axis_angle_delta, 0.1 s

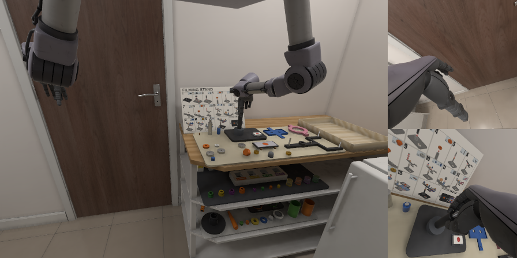R 380 -444 152, 0 1 -100, 80 -60 -1, 18, tips 13 29 124, 22 61 126, 5 62 126, -12 43 56, -28 40 51. L 592 425 272, 0 0 -100, -100 0 0, 96, tips 15 12 123, 26 -105 124, 5 -106 125, -16 -106 122, -40 -102 103. Base. Camera -395 246 471, 83 -41 -38, -44 -90 1

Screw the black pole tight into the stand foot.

right position: -0.1 -0.2 0.0; rotation: -0.02 0.01 -1.00 29.0; gripper: 0.3; thumb: 0.3 1.1 -0.3; index: -0.1 -0.8 -0.3; middle: 0.0 -0.6 -0.2; ring: 0.0 -0.1 0.1; little: 0.0 0.0 0.0
left position: 0.0 0.0 0.0; rotation: -0.95 0.26 -0.18 0.1
base: 0.0 0.0 0.0
